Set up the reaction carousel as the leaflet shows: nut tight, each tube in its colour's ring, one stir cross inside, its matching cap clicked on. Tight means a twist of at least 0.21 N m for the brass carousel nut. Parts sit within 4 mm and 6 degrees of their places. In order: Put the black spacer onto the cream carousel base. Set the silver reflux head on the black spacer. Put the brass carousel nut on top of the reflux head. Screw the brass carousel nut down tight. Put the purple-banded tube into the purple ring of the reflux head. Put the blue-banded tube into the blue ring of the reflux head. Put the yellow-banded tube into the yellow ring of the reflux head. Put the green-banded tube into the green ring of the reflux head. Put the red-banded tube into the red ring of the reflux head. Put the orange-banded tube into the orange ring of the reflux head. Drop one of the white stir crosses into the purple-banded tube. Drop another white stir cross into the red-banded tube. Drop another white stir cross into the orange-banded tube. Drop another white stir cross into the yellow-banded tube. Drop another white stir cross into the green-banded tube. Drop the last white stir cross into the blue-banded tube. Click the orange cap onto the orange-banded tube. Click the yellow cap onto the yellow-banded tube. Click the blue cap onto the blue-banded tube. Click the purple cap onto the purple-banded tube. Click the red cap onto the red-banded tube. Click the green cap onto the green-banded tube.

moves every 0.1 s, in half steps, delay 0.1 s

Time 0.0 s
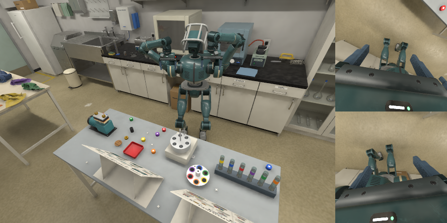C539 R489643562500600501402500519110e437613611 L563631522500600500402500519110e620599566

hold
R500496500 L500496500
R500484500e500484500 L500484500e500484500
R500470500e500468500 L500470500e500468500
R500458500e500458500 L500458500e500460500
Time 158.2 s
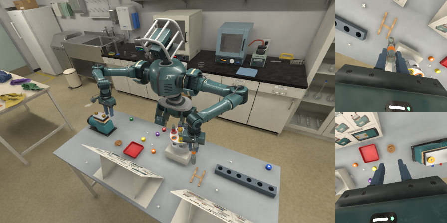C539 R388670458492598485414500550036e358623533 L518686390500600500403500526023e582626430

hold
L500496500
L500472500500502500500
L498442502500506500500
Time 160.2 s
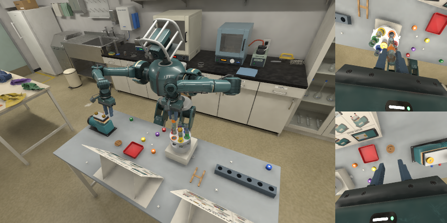C539 R387670458491598485414500550036e358623533 L494657424500600500413500549023e569610426

Le500498500
hold
L498500498
L494506486
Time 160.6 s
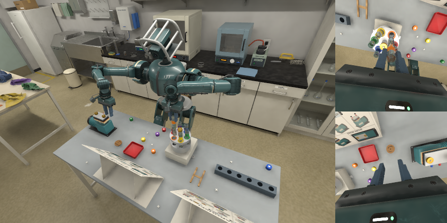C539 R387669458491598485414500550036e358623533 L494658424500600500413500550023e569609426

L489510474
L491512480
L496512494
L500510500
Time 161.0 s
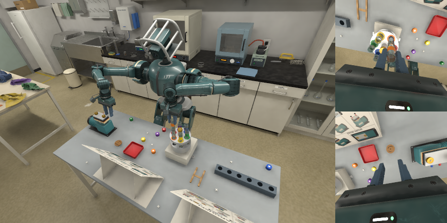C539 R387670458492598485414500550036e358623534 L492660421500600500413500549023e567610425

L502510500
L500510500
L500510500
L500506500
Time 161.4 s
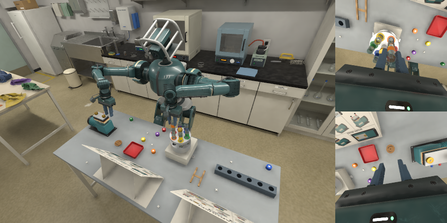C539 R387670458491598485414500550036e358623534 L492663421500600500413500550023e567611425

hold
hold
L500520500
L502542500
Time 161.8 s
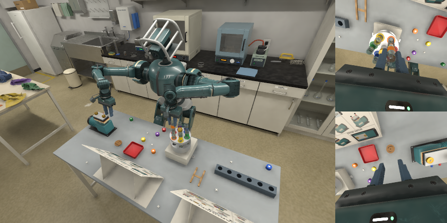C539 R387670458491598485414500550036e358623534 L492664421500600500413500550023e567612424

L502548500
L500542500
L500530500e500506498
L500518500
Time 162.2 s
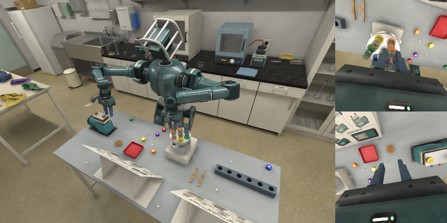C539 R387670458491598485414500550036e358623534 L492673421500600500413500549023e567615423

L500510502
L500510502
L500510500
L500510498
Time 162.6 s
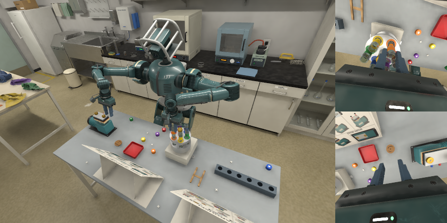C539 R387670458491598485414500550036e358623533 L492676421500600500413500549023e567615423

L500506500
L500502500
hold
hold
L500514500
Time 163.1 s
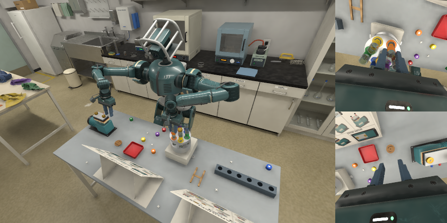C539 R387670458491598485414500550036e358623533 L492678421500600500413500549023e567616423

L500526500
L500526500
L500518500
L500510500
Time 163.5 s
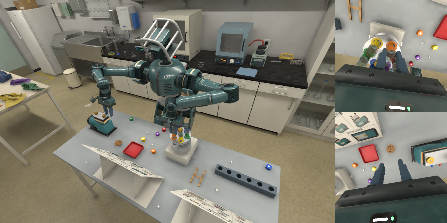C539 R387670458491598485414500550036e358623533 L492682421500600500413500549023e567618422

hold
hold
R500500500500500500493 L500502500500500500513
hold
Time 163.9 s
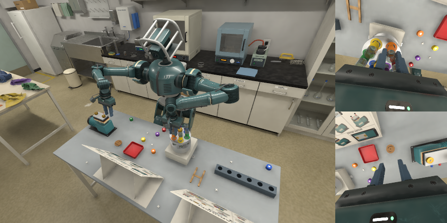C539 R387670458491598485414500550035e358623534 L492683420500600500413500549025e567618422

hold
hold
R490508492 L500490502
R473524475498504502500 L500472500
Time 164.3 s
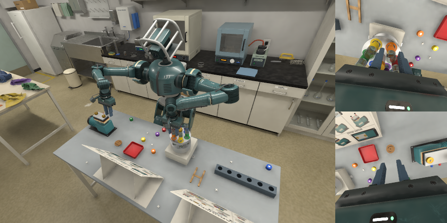C539 R386670458491598485414500550029e358624533 L492682421500600500413500549036e567618422

R455542459496506502500 L504452496e510480510
R441556446496508502500 L512436492500496500500
R432562442494508504500 L524430487500494500500
R430564438494508506500 L541434477500492500500
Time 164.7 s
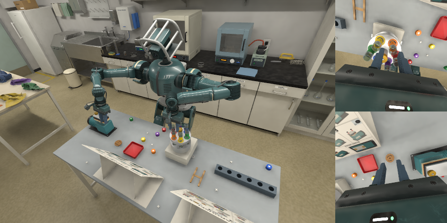C539 R374681447489598482417501555029e358629529 L495670419500600500412500547036e570614425

R430562438494510506500 L545446475500492500500
R430562438494510506500 L537462479500494500500
R430566438494508506500 L522478487
R432568440494508506500
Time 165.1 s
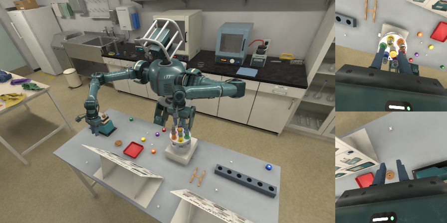C539 R361694435485597480420500560029e359633522 L502661415499600500410499544036e576615428

R436572442494510504500 L502498498
R439578446494510506500
R447584453494508506500
R457590461494508506500
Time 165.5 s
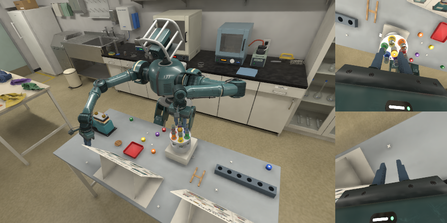C539 R347710423480596478425500566029e364642510 L503660414500600500410500544036e577615429

R469586471494508506500
R482570484496506504500
R492544494496504504500
hold
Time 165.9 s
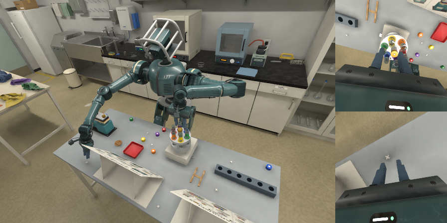C539 R341727418477594476429500570029e372652501 L503660414500600500410500544036e577615429

hold
R500500498
hold
hold
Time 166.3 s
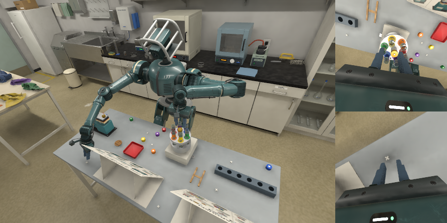C539 R341728418476594476429500570029e372654501 L503660414500600500410500544036e577615429

R496496488500494500500
R495494478500486500500
R493502474500482498500
R493514478500482500500
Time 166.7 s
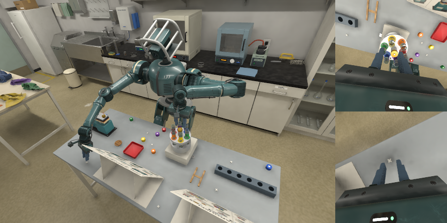C539 R340728414478594474423500564029e376655497 L503660414500600500410500544036e577615429

R496520486500486500500
R498522494500488500500
R498528498
R500534500
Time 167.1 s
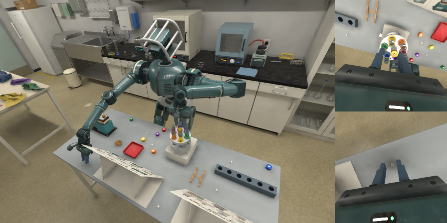C539 R340732412481594472418500557029e380658493 L503660414500600500410500544036e577615429

R502524498
hold
hold
hold
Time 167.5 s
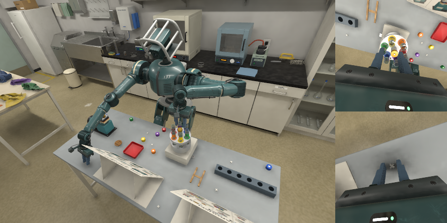C539 R340736412481594471418501557029e384661490 L503660414500600500410500544036e577615429

R500500500
R500498500
hold
hold
hold
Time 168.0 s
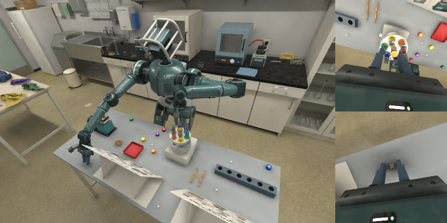C539 R340736412481594472418500557029e384660491 L503660414500600500410500544036e577615429

R498498500500500500483
hold
R500500500
hold
R502488500500502500500
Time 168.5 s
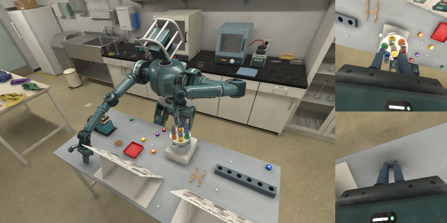C539 R340736412481594472418500557014e384660491 L503660414500600500410500544036e577615429

R502464502500508500500
R508440508500516500497
R522424517500524500500
R535418525500530500500
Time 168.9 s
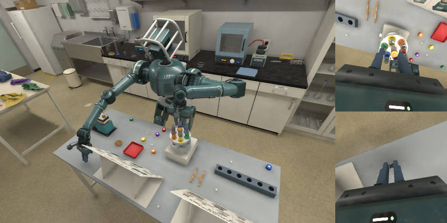C539 R341726413478594473423500564014e374652498 L503660414500600500410500544036e577615429

R549420533500534500500
R561426542500536498500e467440537
R567434546500534498500
R571442548500534500500
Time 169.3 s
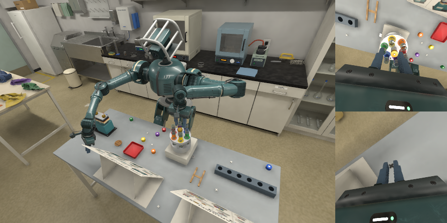C539 R353709421472594480441500581014e366639507 L503660414500600500410500544036e577615429

R573448548500534500500
R567454542500530498500
R551466533500524498500
R533480521500516498500
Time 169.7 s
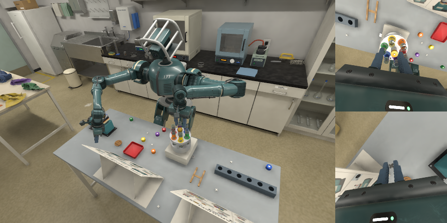C539 R366699430468594485460500591014e364634510 L503660414500600500410500544036e577615429

R516492508
hold
R500500500502500500500
hold
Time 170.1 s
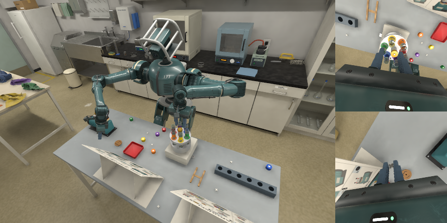C539 R370696433468594488466501594014e364633510 L503660414500600500410500544036e577615429

hold
B500501500
B500505500
B500511500
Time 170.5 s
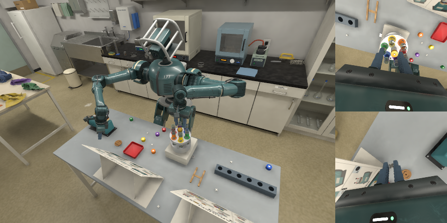C539 R370696433468594488466500594014e364633510 L503660414500600500410500544036e577615429

B500517501
B500522501
B500527500
B500531500
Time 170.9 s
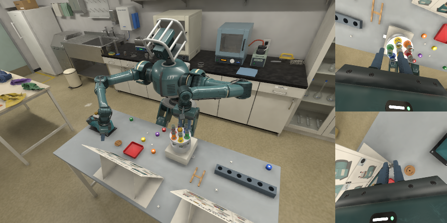C539 R379696428468594488466500594014e373633505 L512660409500600500410500543036e585615424

B500533501
B500534501
B500535501
R500500500 B500534501
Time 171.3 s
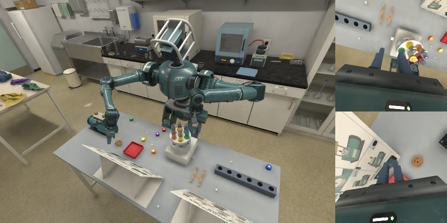C539 R390696421468594488466500594014e383633499 L523660403500600500410500543036e595615419

B500532501
B500529500
B500525500
B500520501
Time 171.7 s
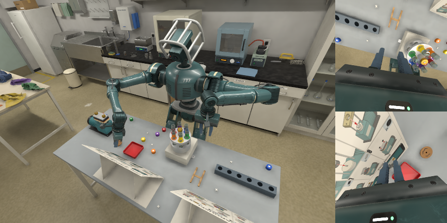C539 R404696413468594488466500594014e398633490 L537660395500600500410500543036e610615410

B500515501
B500509500
hold
hold
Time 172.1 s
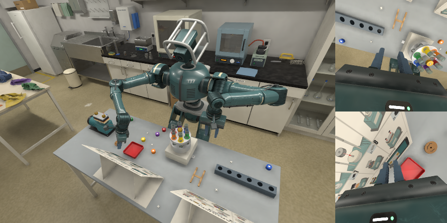C539 R408696411468594488466500594014e401633488 L541660393500600500410500543036e614615408

hold
hold
hold
hold
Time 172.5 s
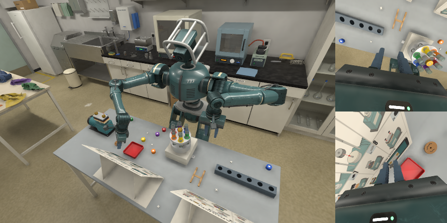C539 R408696411468594488466500594014e401633488 L541660393500600500410500543036e614615408

R504500500500498500500 L496502498500500500492
R520494505500492500500 L482510486496502502500
R540486511500482500500 L463520471492506504500
R560480516500474500500 L443530458490508506500
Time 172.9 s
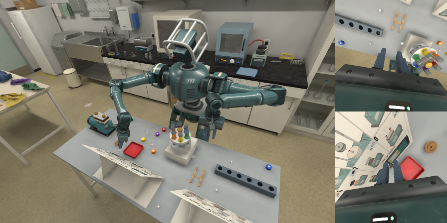C539 R412695412469594486459500591014e401632489 L536662390498600497411500545028e611615406

R572476518500468500500 L431536448488510506500
R577476520500466500500 L426538444486510508500e443494470
R579476522502466498500 L424538444486510510500e441498472
R581474522502464498500 L424540444484510510500e441504474
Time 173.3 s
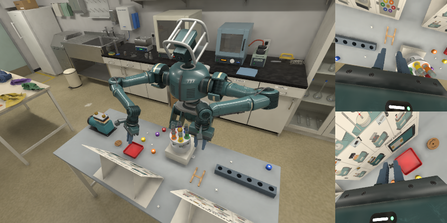C539 R429689417473594479438500578014e401629490 L520671379493599488414500551028e598614400

R581474520500464500500 L424540442484510510500e437510474
R581474520500464500500 L422538442486510510500e439514476
R579474520500466500500 L422538442486512510500e441514480
R579476520502466498500 L424540442486512510500
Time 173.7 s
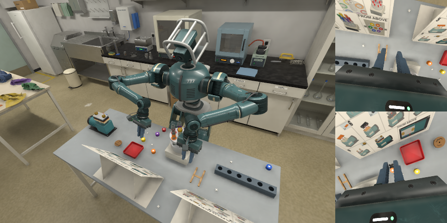C539 R444684421479594472421500561014e402627489 L505678368486597480418500557028e588616396

R581474522502464498500 L424538442486510510500
R581474522500464500500 L422538444486510512500
R581474522500466500500 L424540444486510512500
R581474522500466500500 L427546446486510512500
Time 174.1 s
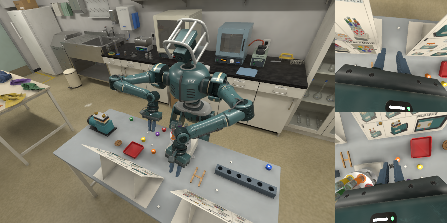C539 R464678426488594468406500535014e406622482 L486688354476593471423500564028e570623392

R581476522500464500500 L435548452488510512500
R581476522500464498500 L457546469490508510500
R581474522502464498500 L476538483492506506500
R581474522500464500500 L490522492
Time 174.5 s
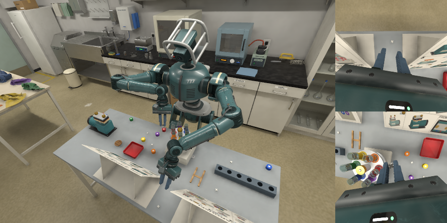C539 R480673431496594466401500511014e411620477 L476698348469589467427500568028e563630391

R581476522500466500500 L498506496498500502500
R581484524500466500500e543480465 L500500500
R575494522500468500500
R556508516500474498500
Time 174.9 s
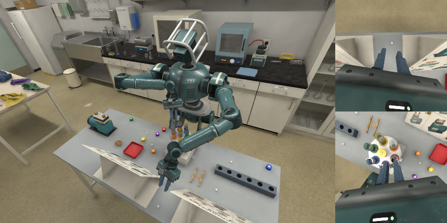C539 R498669436505594466401499485014e420616469 L476699347468588466427500569028e562631391

R532520509500482498500
R514516504500490500500
hold
hold
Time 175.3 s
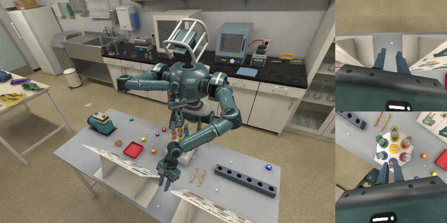C539 R504671438509594467404500473014e424617465 L475699347468588466427500569028e562631391

hold
hold
R498508502
R498518504
R498520504
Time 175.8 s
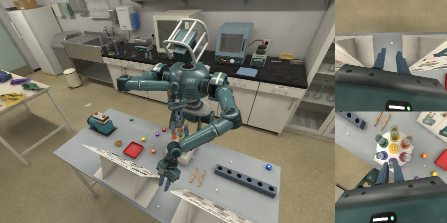C539 R504672438509594467404500474014e424617465 L476699347468588466427500569028e562631391

R500518502
R500510500
hold
hold
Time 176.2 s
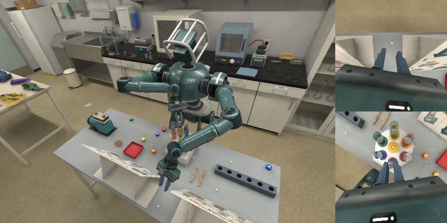C539 R504676438509594466404500474014e424619465 L476699347468588466427500569028e562631391

L492522492
L484544484
L482558484
L482558484
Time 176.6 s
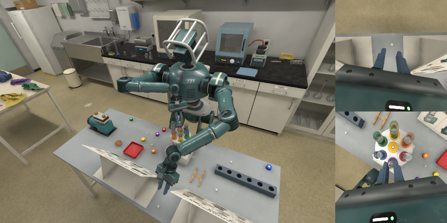C539 R504676438509594467404500474014e424619465 L473706345468588466427500569028e559635391

L482558486
L482556490
L484556492
L484556490
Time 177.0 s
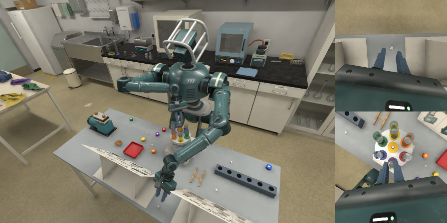C539 R504675438509594467404500474014e424619465 L470718342468588466427500569028e551644393

L484550490
L488542492
L494524496
hold
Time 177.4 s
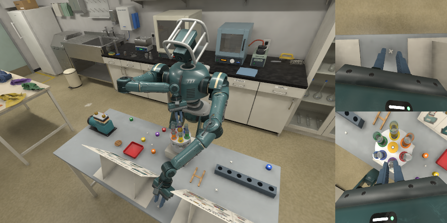C539 R504675438509594467404500474014e424619465 L467729340468588466427500569028e544652397

hold
L500500500500502500500
hold
L498508498
L492520494
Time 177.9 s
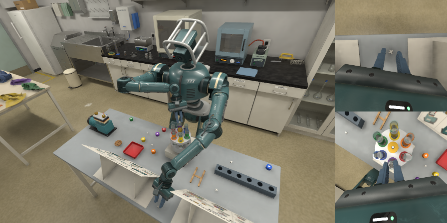C539 R504675438509594467404500474014e424619465 L467729340467588466428500569028e543653397

L490528494
L494530496
L498520498498500500500
L500510500
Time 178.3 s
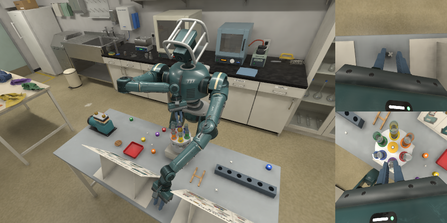C539 R504675438509594467404500474014e424619465 L465734339468588467428500569028e538658400

hold
hold
L500500498
R500500500 L500498498
hold
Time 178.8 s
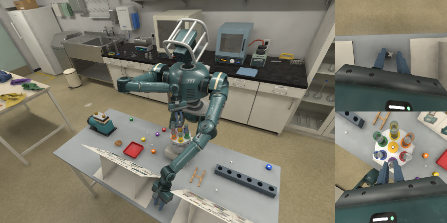C539 R504675438509594467404500474014e424619465 L465735339467588466428500569028e538658401

L498498498
hold
hold
R500500500500500500514 L500500502500500500483
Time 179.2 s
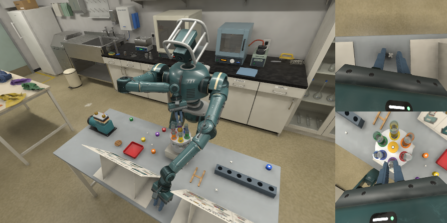C539 R504675438509594467404500474014e424619465 L465735339467588466428500569028e537658401

hold
hold
hold
R498496500 L500496500
